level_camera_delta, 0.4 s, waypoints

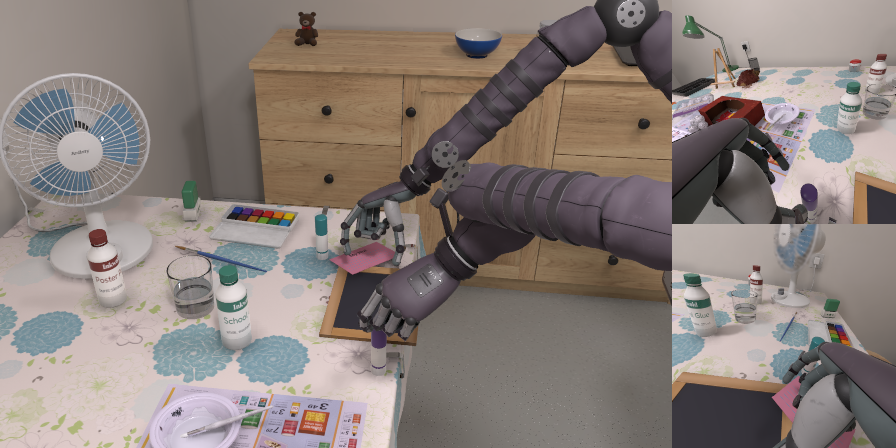R 52 726 1091, -17 89 -41, -91 1 41, 56, tips 16 -8 139, 15 92 140, 7 35 80, -9 33 70, -22 31 62. L 61 656 809, -24 90 36, 83 0 55, 27, tips 15 -12 140, 15 -72 141, 7 -35 80, -9 -32 70, -22 -32 62. Camera 785, -1 52 86, 100 2 0

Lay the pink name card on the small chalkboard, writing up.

R505512575494556499501t500499500i500500500m500500499r500500500l500500500 L500500500500500500499t500500500i500500500m500500500r500500500
